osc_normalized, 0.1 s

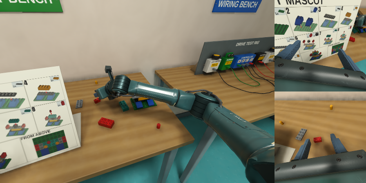R 627 3 78, 73 39 -56, 47 -88 0, 58. L 373 356 208, 74 -34 -57, -42 -91 -1, 110. Base. Camera 114 -26 414, 79 -25 -57, -30 -95 0

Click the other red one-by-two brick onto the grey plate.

[0.013, 0.035, -0.032, 0.003, -0.006, 0.025, -0.06, 0.000, 0.000, 0.000, 0.000, 0.000, 0.000, -1.00, 0.000, 0.000, 0.000]
